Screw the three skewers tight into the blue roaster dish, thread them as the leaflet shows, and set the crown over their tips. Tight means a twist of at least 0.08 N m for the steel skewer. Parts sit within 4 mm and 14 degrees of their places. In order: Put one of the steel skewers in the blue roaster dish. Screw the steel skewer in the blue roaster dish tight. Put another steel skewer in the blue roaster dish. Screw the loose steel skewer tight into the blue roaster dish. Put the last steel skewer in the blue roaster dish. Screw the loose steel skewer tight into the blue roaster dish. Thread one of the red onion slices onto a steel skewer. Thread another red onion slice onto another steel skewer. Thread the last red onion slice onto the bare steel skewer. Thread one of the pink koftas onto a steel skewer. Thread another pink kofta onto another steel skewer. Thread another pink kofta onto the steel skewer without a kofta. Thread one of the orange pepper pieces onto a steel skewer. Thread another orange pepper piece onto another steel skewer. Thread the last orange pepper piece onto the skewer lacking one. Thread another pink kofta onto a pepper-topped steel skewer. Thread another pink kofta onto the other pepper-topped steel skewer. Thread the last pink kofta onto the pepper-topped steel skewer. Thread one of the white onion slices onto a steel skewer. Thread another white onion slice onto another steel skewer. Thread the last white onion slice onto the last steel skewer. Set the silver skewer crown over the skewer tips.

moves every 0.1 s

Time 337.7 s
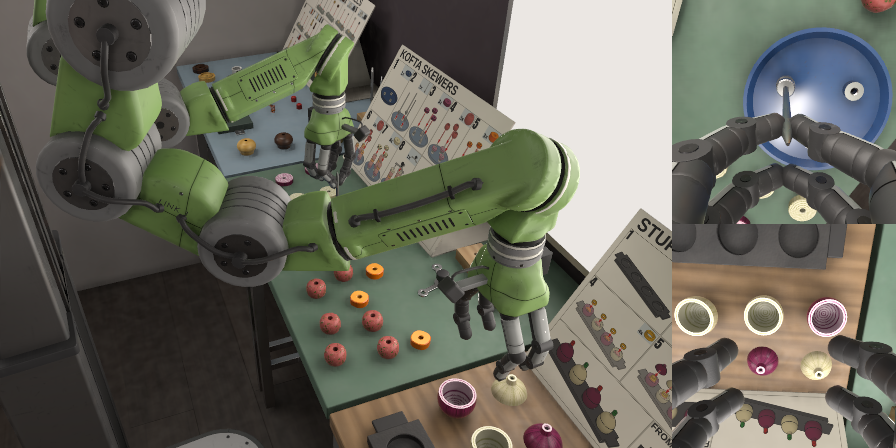C536 R547647387500600500458500591056t518464647i518536647m482536647r482464647e472606392 L494665514500600500430500429000t518509646i518494646m482495645r482505645e423616488

L505501504500542500500
L507501503500552500500
L507501502500557500500
L508501500500558500500e507490502
L507501498500558500500e506489501
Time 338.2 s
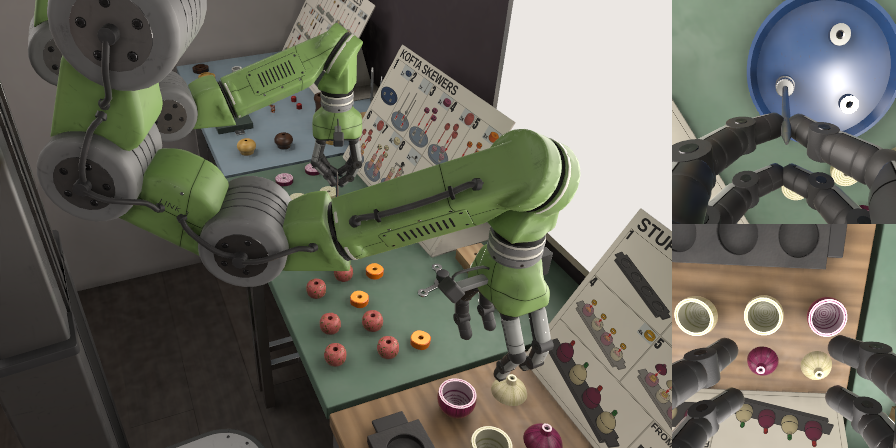C536 R547647387500600500458500591056t518464647i518536647m482536647r482464647e472606392 L498665515500600499401500510000t518509646i518493646m482495645r482505645e426613489

L506501497500558500500
L505501495500557500500
L504501494501557500500
L502501493500558500500i500521489
L501501492500558500500
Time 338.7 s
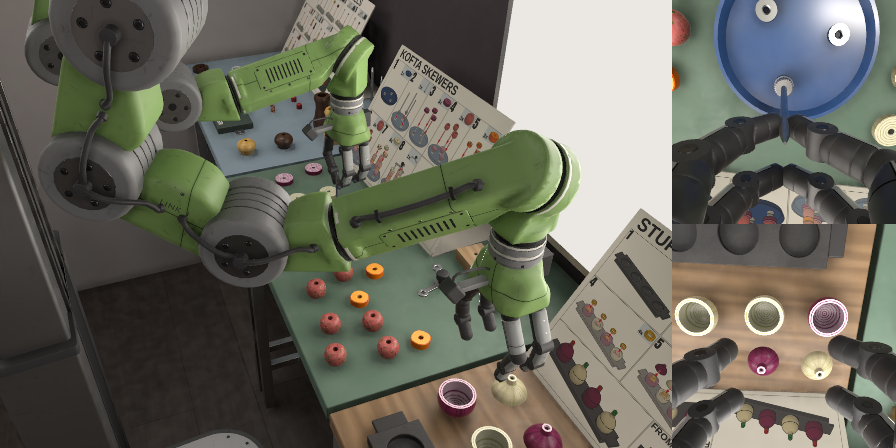C536 R547647387500600500458500591056t518464647i518536647m482536647r482464647e472606392 L502665512499600500459500591000t518508645i518492647m482495645r482505645e429609489

L499501492500557500500
L497501492500558500500
L495501493500558500500e495491497
L493501494500557500500e493490497
L492501495500558500500
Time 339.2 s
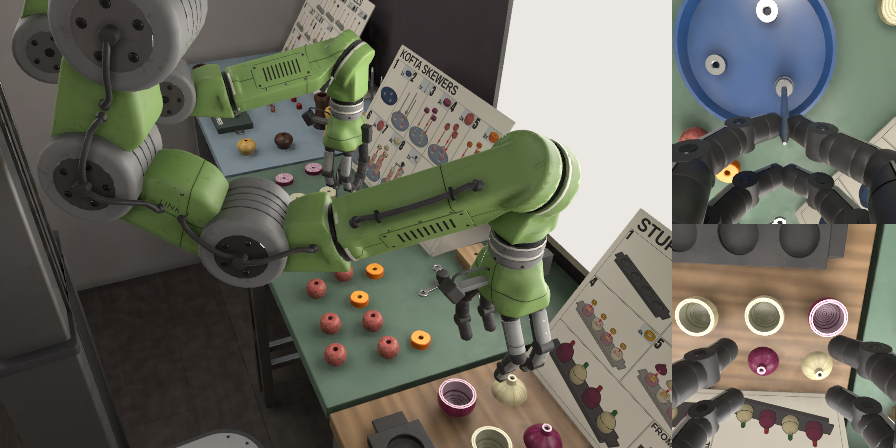C536 R547647387500600500458500591056t518464647i518536647m482536647r482464647e472606392 L502665508499600500549500587000t518508645i518492646m482495645r482505645e427605488

L491501496500558500500
L490501498500558500500
L489501500500558500500
L489501501500558500500
L490501503499557500500i499522488
